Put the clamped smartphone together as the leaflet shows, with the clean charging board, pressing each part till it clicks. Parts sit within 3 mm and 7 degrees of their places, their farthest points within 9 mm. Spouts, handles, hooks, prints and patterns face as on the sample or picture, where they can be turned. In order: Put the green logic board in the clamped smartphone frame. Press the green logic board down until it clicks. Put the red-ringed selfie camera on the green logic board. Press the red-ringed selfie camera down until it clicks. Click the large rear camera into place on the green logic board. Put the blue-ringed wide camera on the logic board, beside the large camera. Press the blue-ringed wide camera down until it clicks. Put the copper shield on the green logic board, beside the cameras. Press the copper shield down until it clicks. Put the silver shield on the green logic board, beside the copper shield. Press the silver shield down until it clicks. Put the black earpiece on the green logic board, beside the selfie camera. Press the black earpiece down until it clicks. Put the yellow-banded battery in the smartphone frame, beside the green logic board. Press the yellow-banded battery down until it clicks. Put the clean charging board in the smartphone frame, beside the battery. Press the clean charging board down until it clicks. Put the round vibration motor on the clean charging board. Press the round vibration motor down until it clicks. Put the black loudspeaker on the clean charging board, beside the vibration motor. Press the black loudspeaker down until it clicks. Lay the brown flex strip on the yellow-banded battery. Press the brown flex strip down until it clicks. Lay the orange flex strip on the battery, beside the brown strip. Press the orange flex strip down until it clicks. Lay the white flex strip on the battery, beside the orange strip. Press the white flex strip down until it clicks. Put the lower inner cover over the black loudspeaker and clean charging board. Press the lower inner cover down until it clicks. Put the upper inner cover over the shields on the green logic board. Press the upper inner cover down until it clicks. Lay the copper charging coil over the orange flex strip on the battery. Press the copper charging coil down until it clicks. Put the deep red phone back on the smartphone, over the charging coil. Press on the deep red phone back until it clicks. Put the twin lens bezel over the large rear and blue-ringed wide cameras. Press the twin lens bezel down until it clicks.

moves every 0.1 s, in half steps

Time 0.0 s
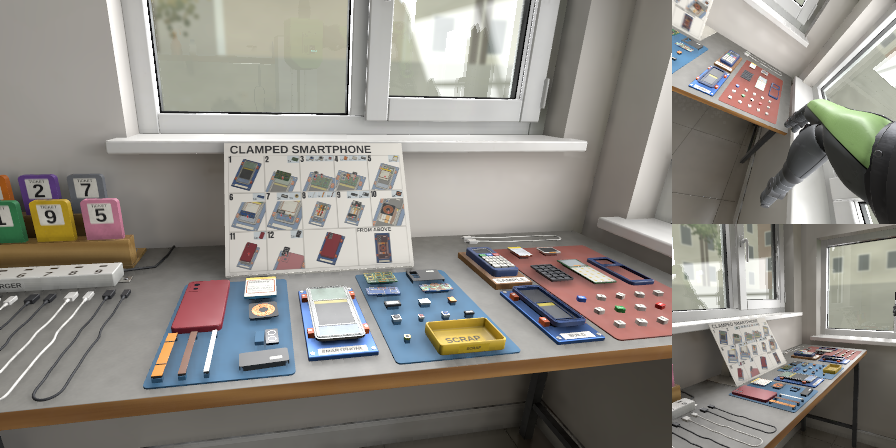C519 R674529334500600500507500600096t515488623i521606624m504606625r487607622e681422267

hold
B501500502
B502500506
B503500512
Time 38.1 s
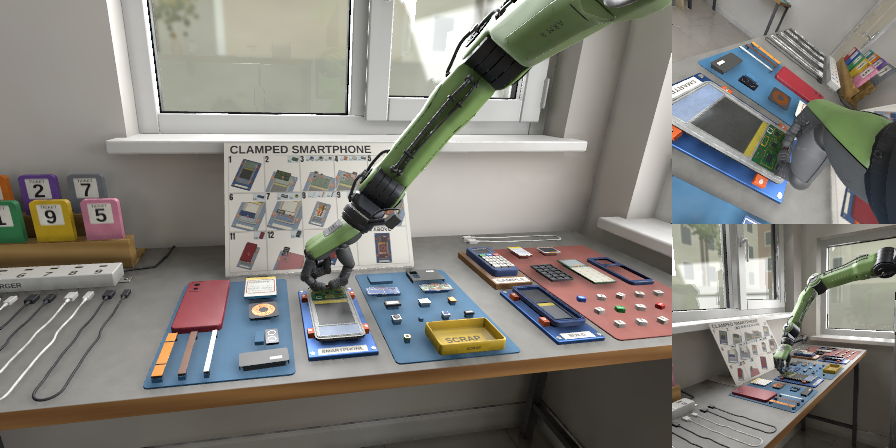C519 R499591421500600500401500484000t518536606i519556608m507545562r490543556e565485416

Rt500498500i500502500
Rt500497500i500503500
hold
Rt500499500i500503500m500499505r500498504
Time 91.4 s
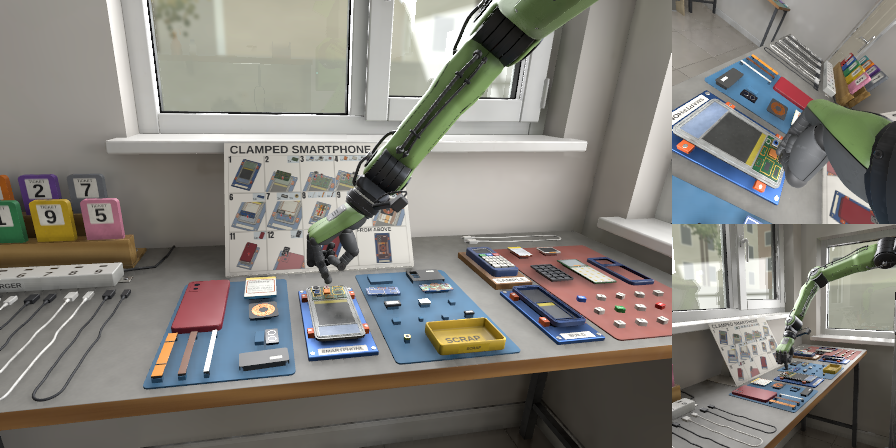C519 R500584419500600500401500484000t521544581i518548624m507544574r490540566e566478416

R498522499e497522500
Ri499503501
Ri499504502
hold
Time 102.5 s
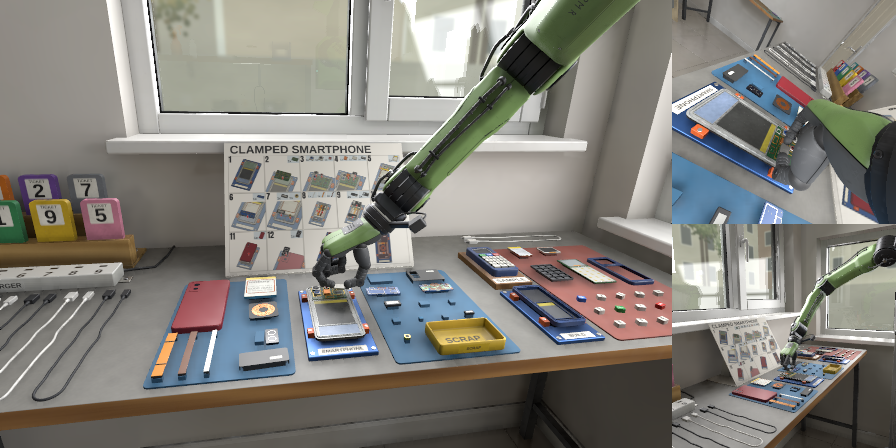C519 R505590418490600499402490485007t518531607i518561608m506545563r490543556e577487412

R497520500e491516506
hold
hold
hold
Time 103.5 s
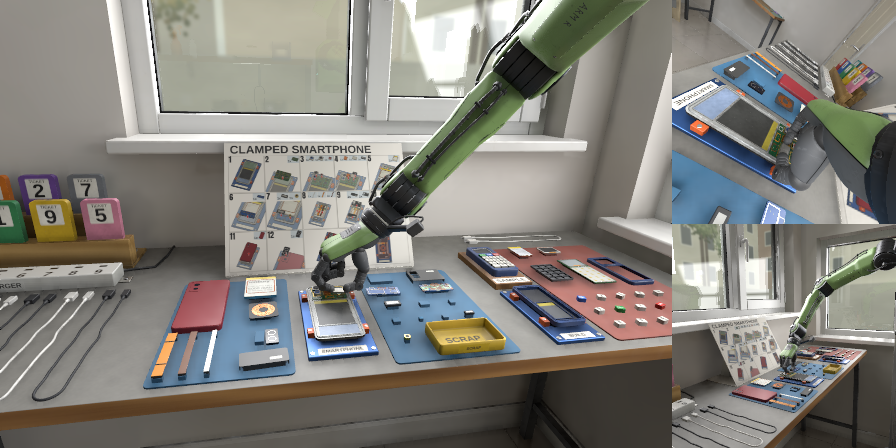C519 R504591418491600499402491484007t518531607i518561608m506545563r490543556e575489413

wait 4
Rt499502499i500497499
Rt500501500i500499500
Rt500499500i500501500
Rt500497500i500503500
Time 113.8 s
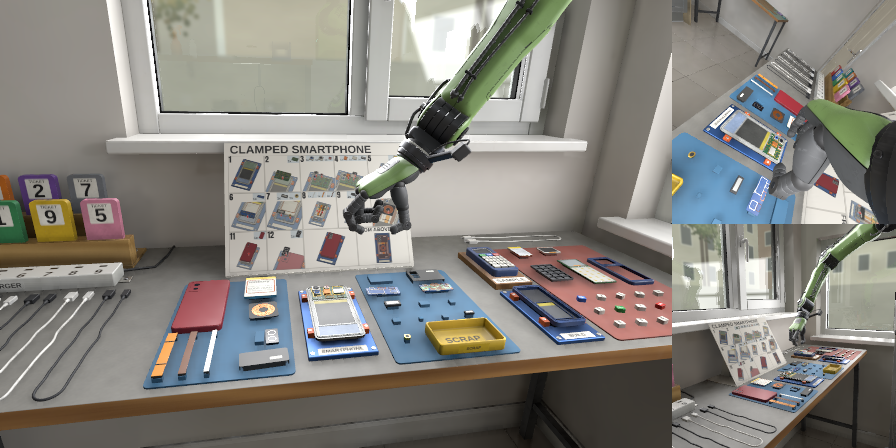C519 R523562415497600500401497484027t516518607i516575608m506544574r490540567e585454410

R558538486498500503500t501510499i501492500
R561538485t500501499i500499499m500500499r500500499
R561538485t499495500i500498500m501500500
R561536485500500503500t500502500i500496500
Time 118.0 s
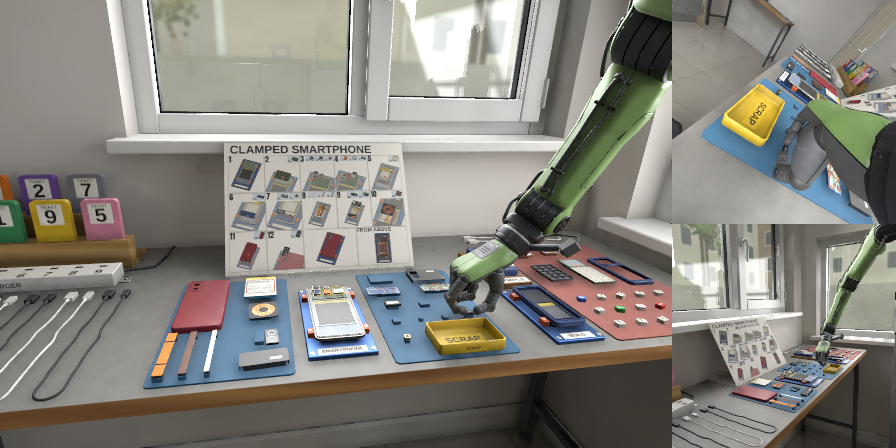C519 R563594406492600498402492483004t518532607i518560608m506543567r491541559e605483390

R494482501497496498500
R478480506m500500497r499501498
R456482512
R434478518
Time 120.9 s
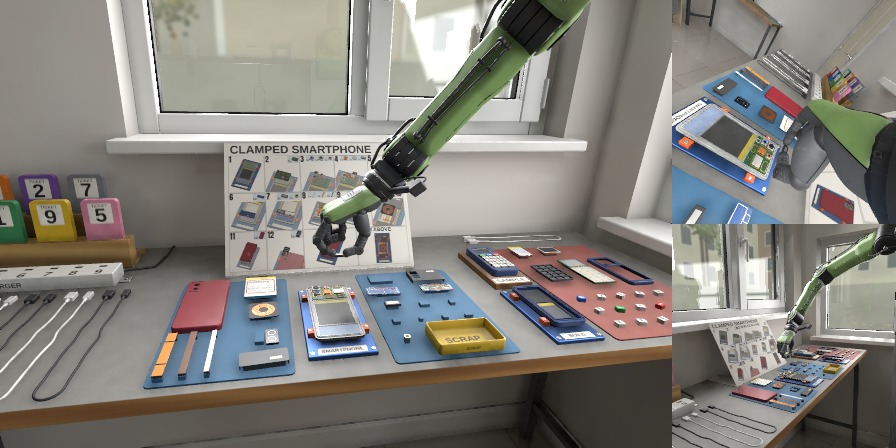C519 R504576422490599499402490483005t518532607i518560608m506544563r490542556e575473413

R497548500e500544500
R497550500e501546498
R497548500e501546498
R497546500e500544500
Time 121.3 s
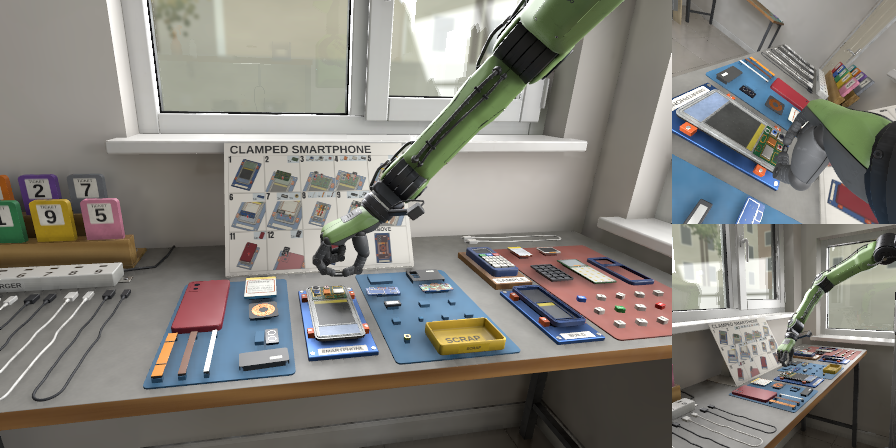C519 R504586422490599499402490483005t518532607i518560608m506544563r490542556e575483413

R497542500e496538502
R497532500e492528504
R497516500
hold
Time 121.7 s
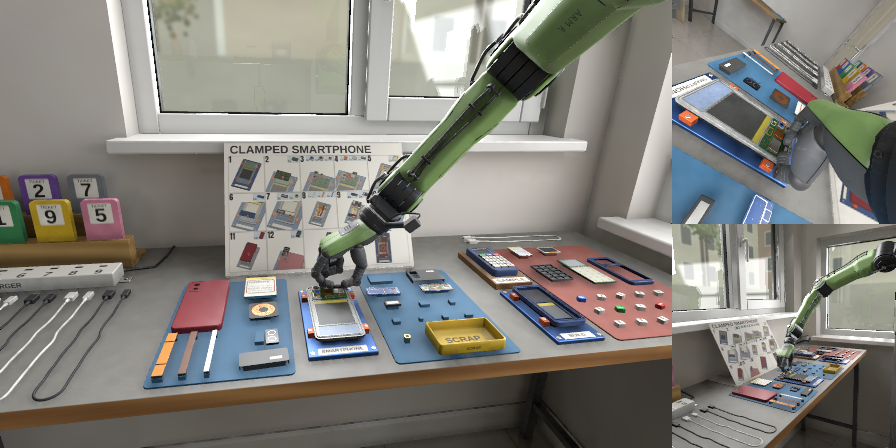C519 R504591422491600498402491482005t518532607i518560608m506544563r490542556e574489414

Rt500505497i500496499m500501500r500501500
hold
hold
Rt500503498i500497499
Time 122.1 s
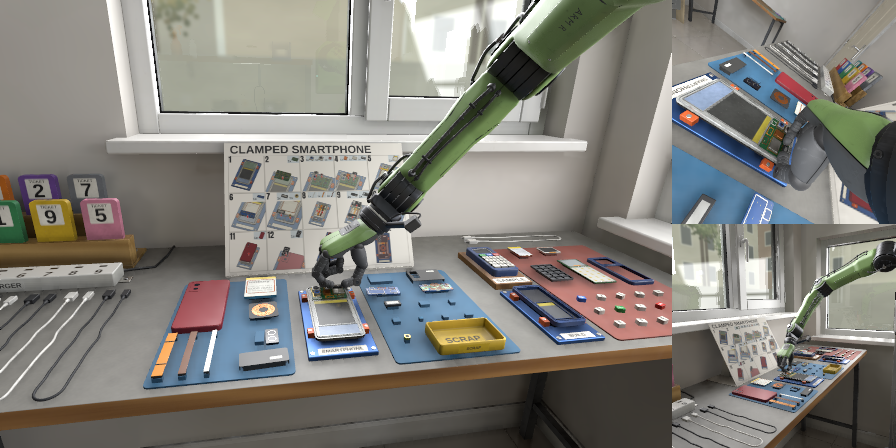C519 R504591422491600498402491482005t518533606i518560608m506545563r490543556e574489414

Rt500501500i500499500
Rt500499500i500501500
Rt500497500i500503500
Rt500496500i500504500
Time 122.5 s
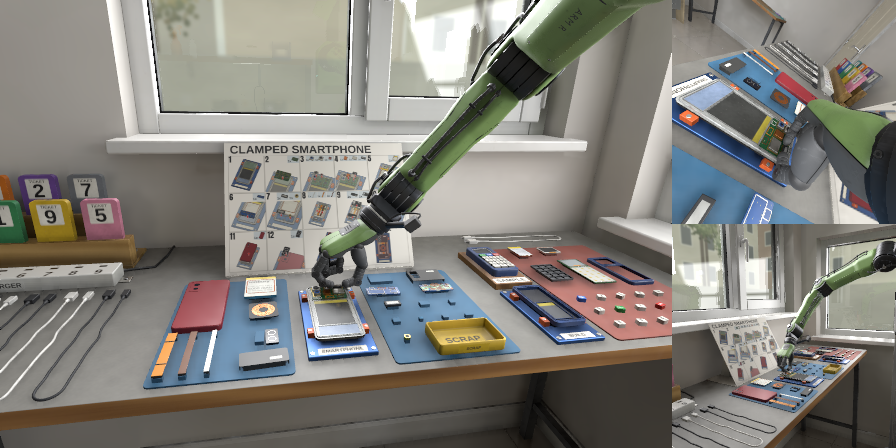C519 R504591422491600498402491482008t518530606i518561608m506545563r490543556e574489414

Rt500498500
hold
Ri499504501
hold
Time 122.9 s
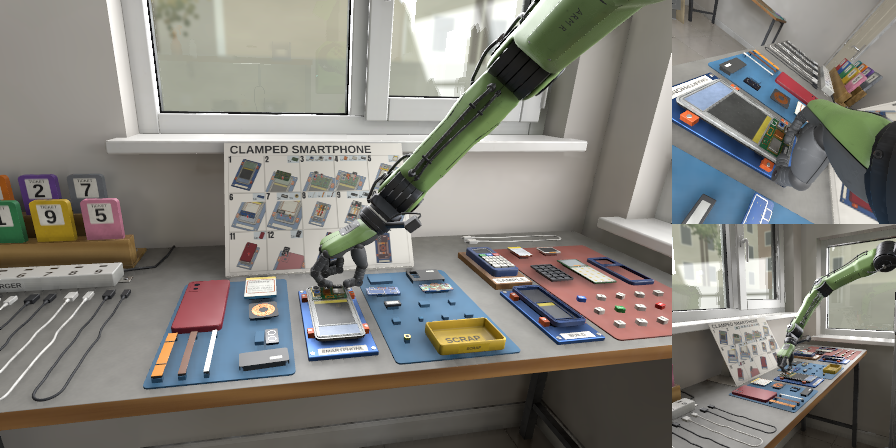C519 R504591422491600498402491482010t518529606i518564608m506545563r490543556e574489414

hold
hold
R500496500
R500480500e500480500
R500462500m500499502r500499502e500462500
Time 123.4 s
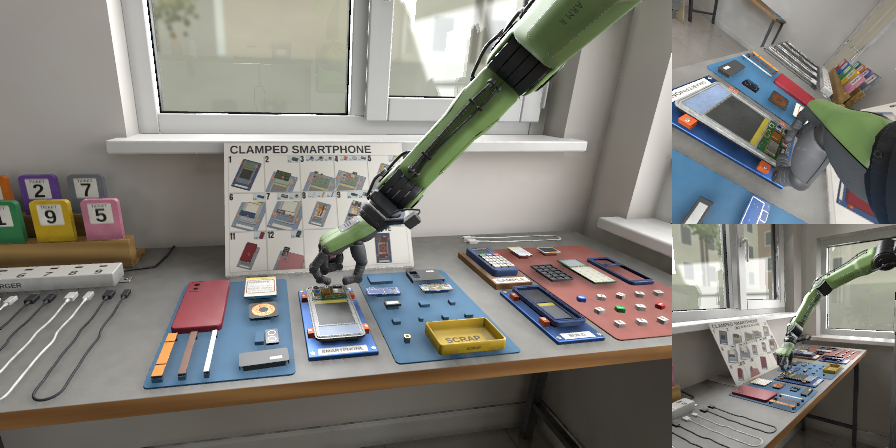C519 R504588422491600498402491482011t518529606i517565608m506545563r490543556e574487414

R501454498m500498506r500498505e500454500
R504458498i500499499m500498507r500497507e503458500
R503470500m500499507r500498506e503470500
Rm500500505r500499504
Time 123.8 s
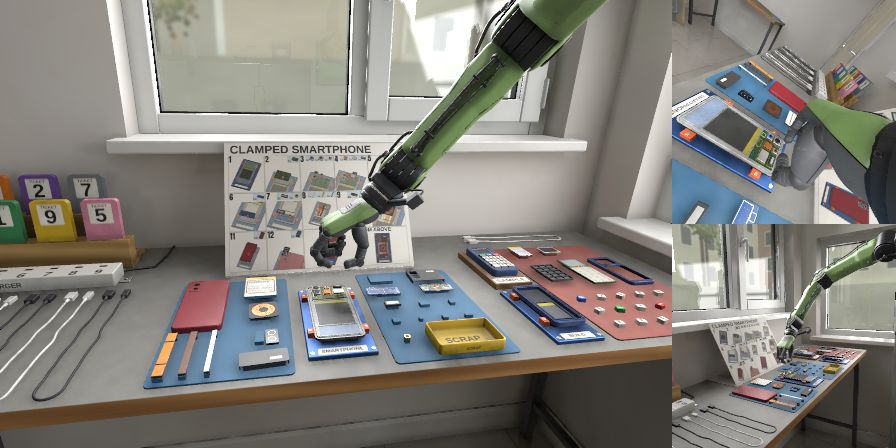C519 R504580422491600498402491482010t518529606i518565608m506543571r490540564e574479414

R498498499r500500503
Rm500501502
hold
hold
Ri500501501
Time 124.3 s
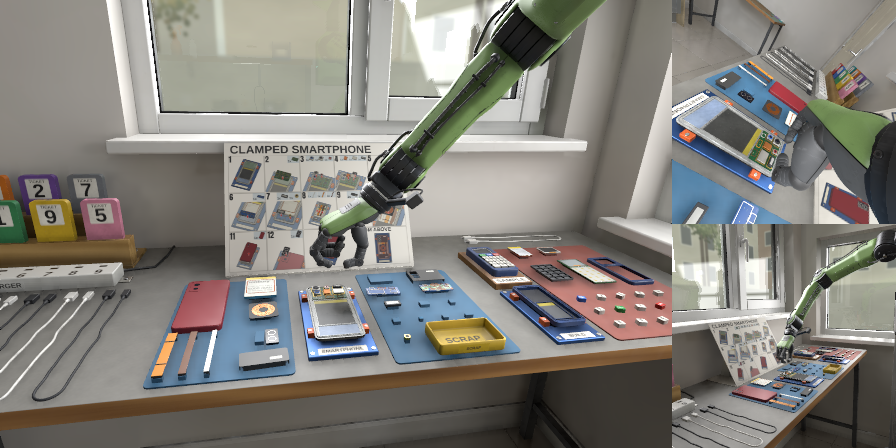C519 R504580422491600498402491482010t518529606i518565608m506544574r490540566e574478414

Rt515508503i499511506m499500508r500500502
Rt537524499i499535510m498512534r500500519
Rt545542487i504558501m497557550r497529549
Rt531553473i509561485m498600524r493582543
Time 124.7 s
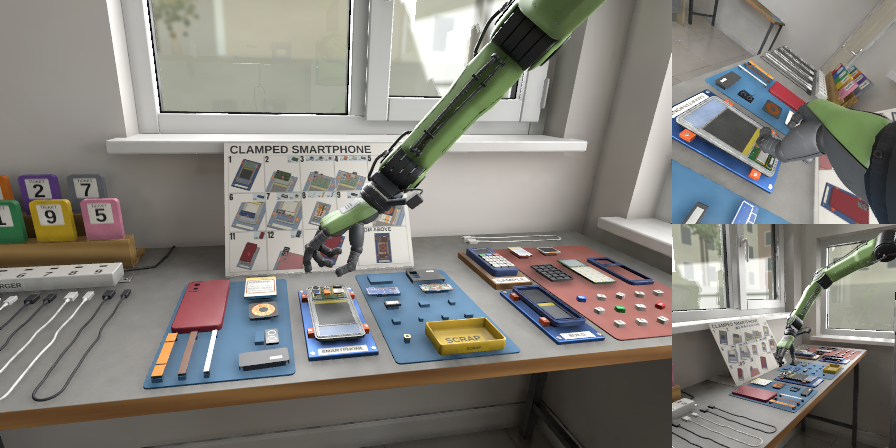C519 R504580422491600498402491482014t554551607i517602618m504559613r489542592e574478414

Rt503553466i508537484m500594490r493599509
Rt489535476i506513491r496569484
Rt493514488i502503497r500521489
Rt497500501i497490509m500495504r500503498
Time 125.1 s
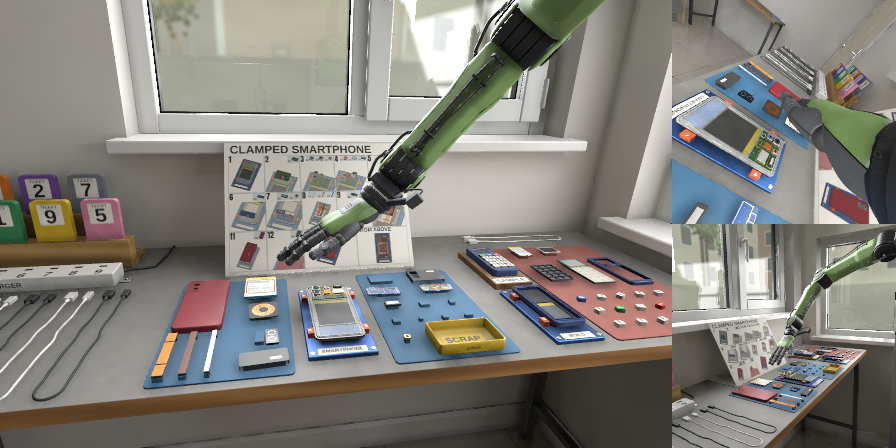C519 R504580422491600498402491482028t560602573i526638602m504652604r483638605e574478414

Rt498484511i491460524m499448523r501477513
Rt487469515i492427524m500405502r504427508
Rt475458508i496426511m502410466r507408472
Rt468458495i499455500m503449450r506435447
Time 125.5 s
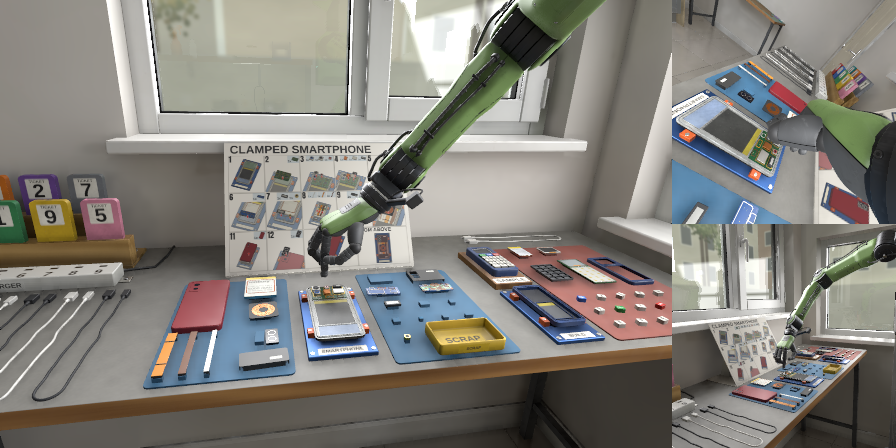C519 R504580422491600498402491482000t540567587i516561628m505550595r488548597e574478414

Ri500483497
Rt488485495i500495499
Rt495496499i500498500m500499496
R502496501501502498500t498498499i501495499
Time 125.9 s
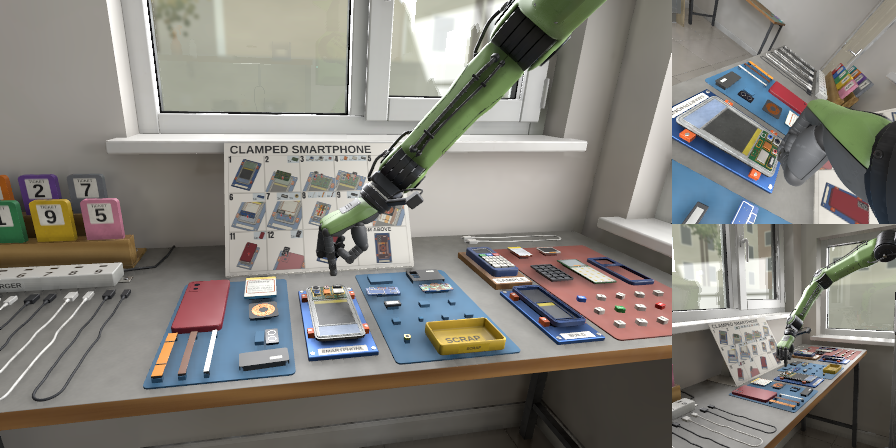C519 R504580422491600498402491482000t522545581i516552626m506544575r490540566e574478414

R504488508503502490500
R506482509503500482500
R502488504
R499494502501500496500
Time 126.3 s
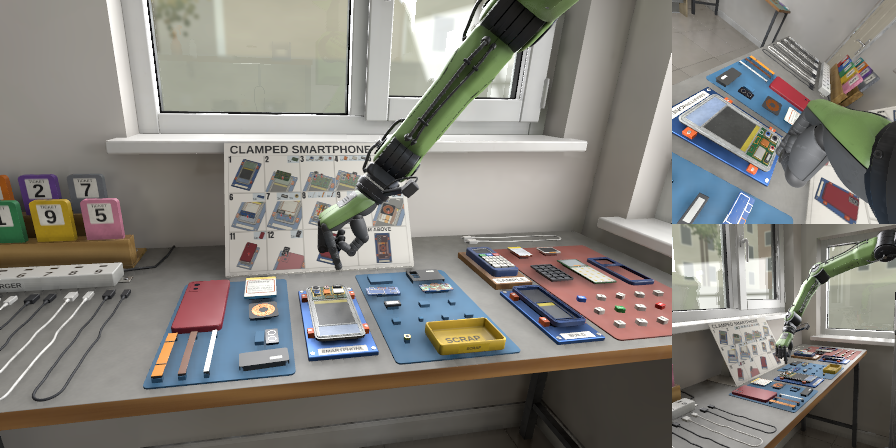C519 R505578423500600500402500483000t521544580i517548625m506543574r490540566e569472416

hold
hold
R501500498
hold
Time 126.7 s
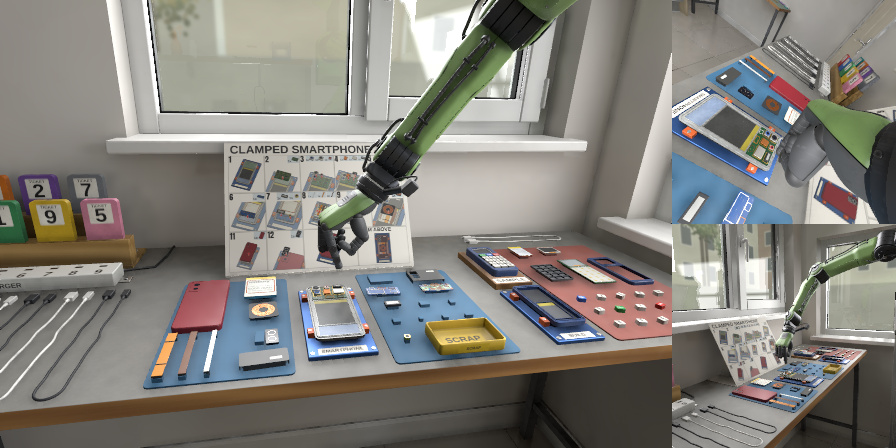C519 R505578424500600500402500483000t521544580i517548625m506543574r490540566e569471416

hold
R501500498
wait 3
R498504499e499506502
R500518500e499518502
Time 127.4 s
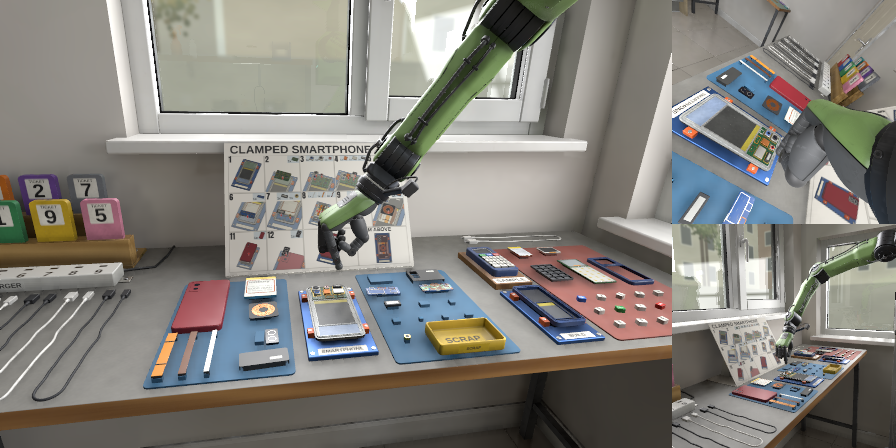C519 R505578423500600500402500483000t521544580i517548625m506543574r490540566e569472416

R500534500e500534500
R500542500e500542500
R498538499e497538500
R498524499e497524500
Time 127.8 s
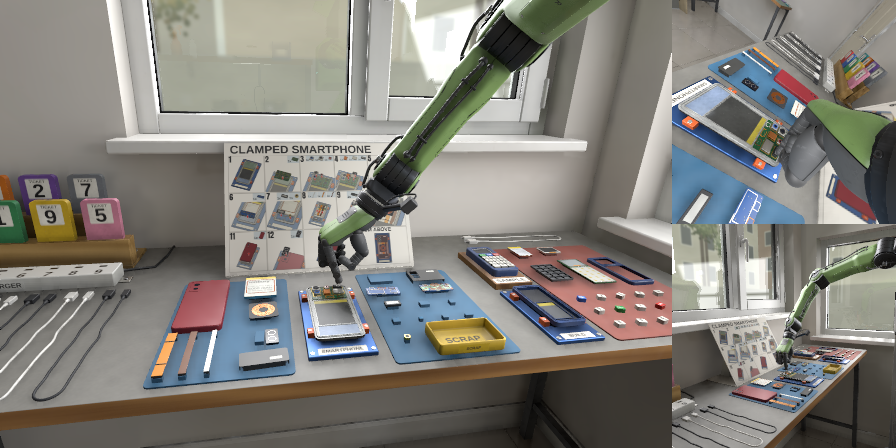C519 R505585423500600500402500483000t521544580i517548625m506543574r490540566e569480416

R500508500i499500500
Ri499502501
Ri499503501
Ri499504501
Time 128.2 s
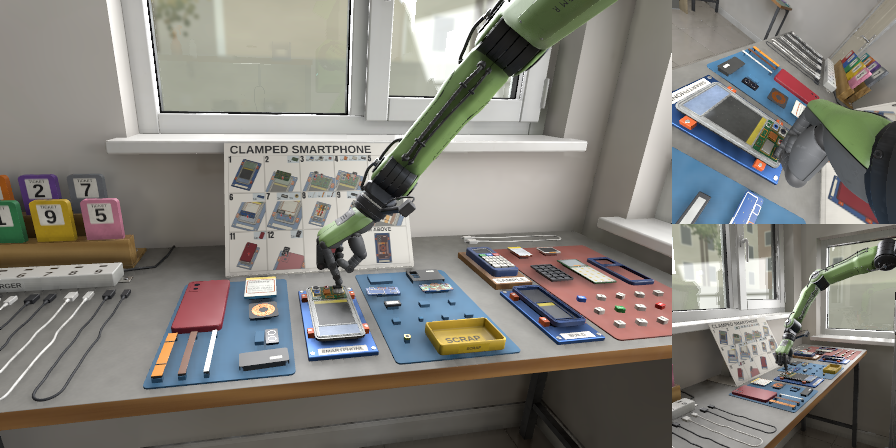C519 R504586423500600500402500482000t521544580i518545623m506543574r490540566e568480416

Ri499505502
R504500501
R504490501i499505502e503486500
R503476500e503474500
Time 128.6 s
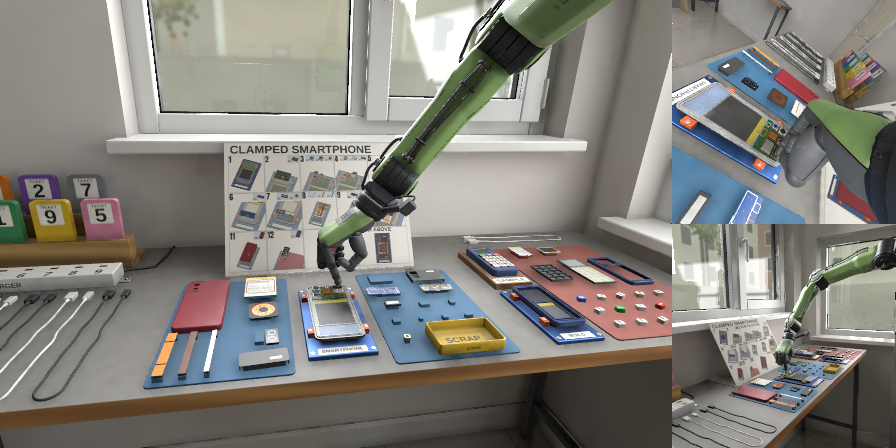C519 R505586423500600500402500483000t521544580i517548624m506543574r490540566e569479416

R501470498i500501500e500470500
R502480497i500498499e500480500
hold
Ri500498499
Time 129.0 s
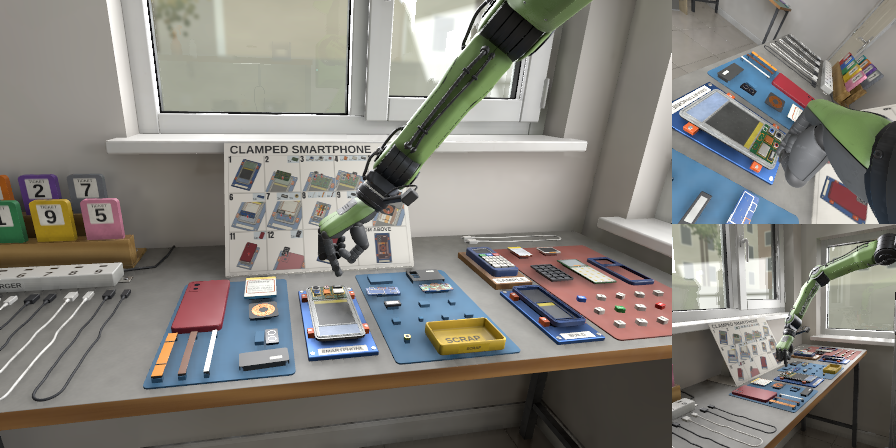C519 R505581423500600500402500483000t521544580i517548624m506543574r490540566e569475416

Ri500498499
Ri500498500
R500498500
Rt499500504i500504502m500500502
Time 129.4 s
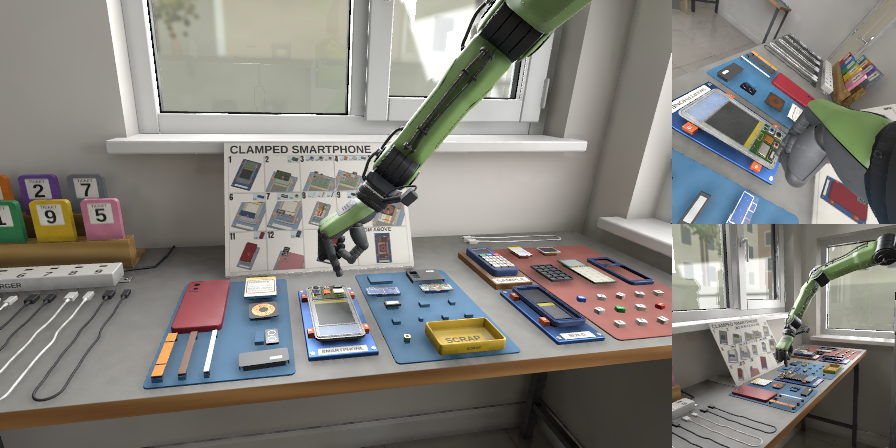C519 R505582423500600500402500483000t521544580i517547624m506543574r490540566e569475416

Rt498496523i499521505m500502516
Rt496476540i501538504m499520539
Rt495452537i504545500m499543546
Rt496450519i505539496m501556532
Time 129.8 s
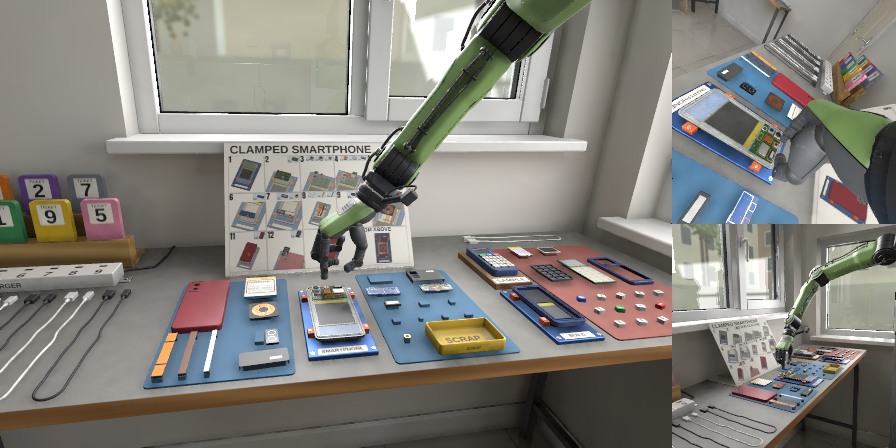C519 R505582423500600500402500483036t517522621i518584629m505562614r490540566e569475416

Ri506522496m502544511
Rt499486497
hold
hold
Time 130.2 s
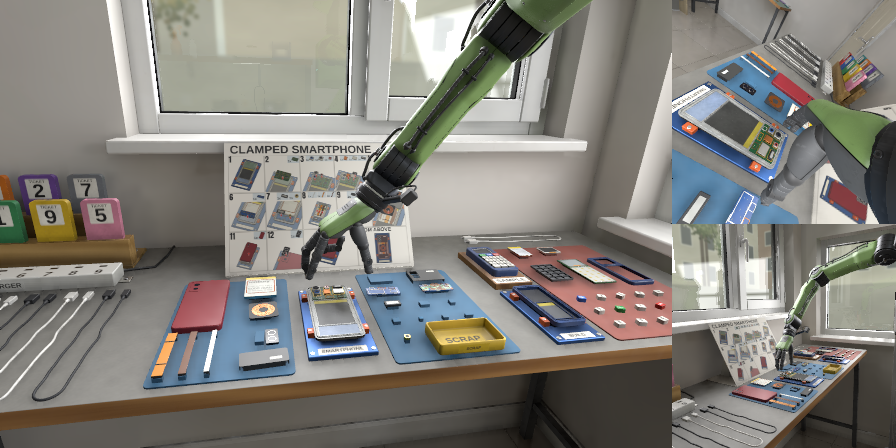C519 R505582423500600500402500483096t515489623i524605624m506606625r490540566e569475416

R498498499t500501501i500499501m500499500
R483486500t500515502i500488501m500491500
R463472503t500517502i500486501m500488500
R442458504i500489500m500488500
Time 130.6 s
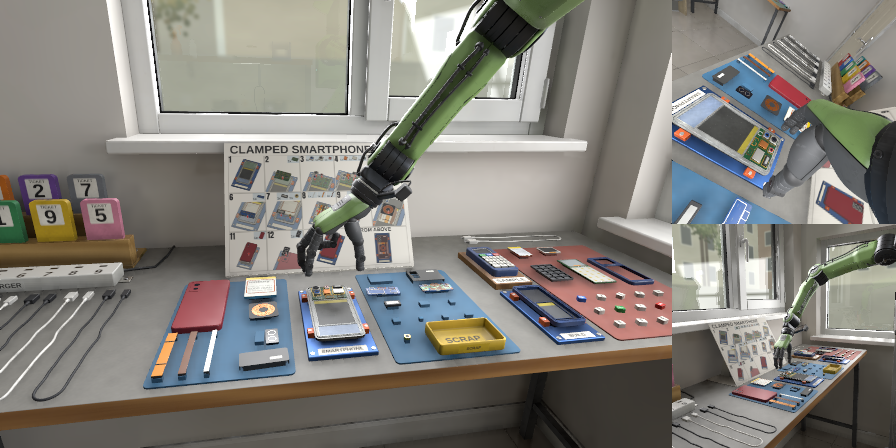C519 R503580424500600500402500483087t515497625i524597626m506600625r490540566e566473416

R428448504t500503500i500498500m500495500
R422442504t500501500i500497500m500495500
R424440506500502500500t500504500i500499500m500499500
R425438507t500509500i499497500m500497500r500500498
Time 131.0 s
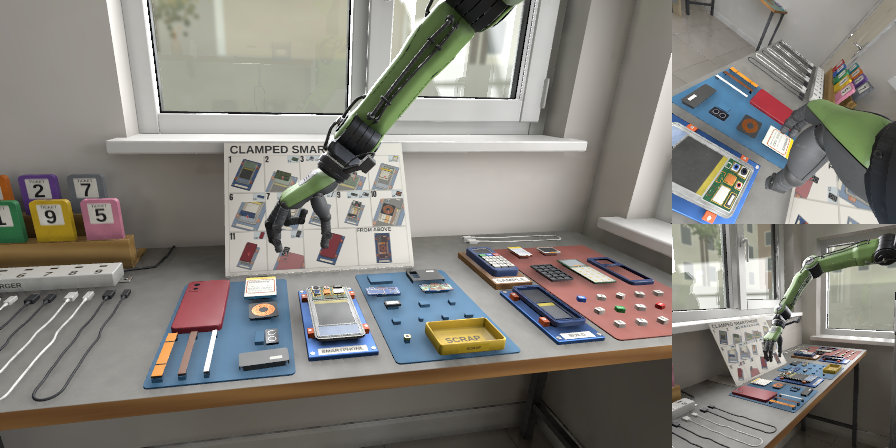C519 R487569425500600500402500483071t515504625i524590626m506591625r490540566e553464417

R428438506t500499500i500501500m500499500r500500499
R434442506t500502500i500497500m500496500
R443448503t500495500i500500499m500499500r500500501
R456458502
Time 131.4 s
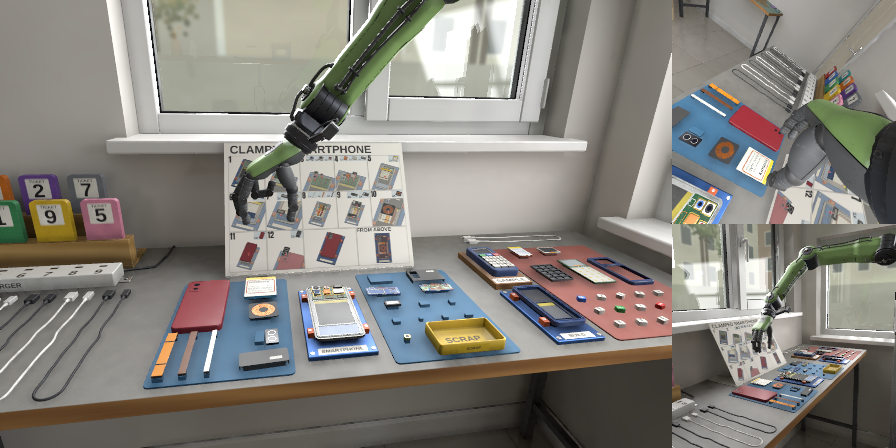C519 R472556426500600500401500483065t515508625i524588626m506588625r490540565e542455414

R469470502i500501500
R484484501
R496494499
hold
R500500500
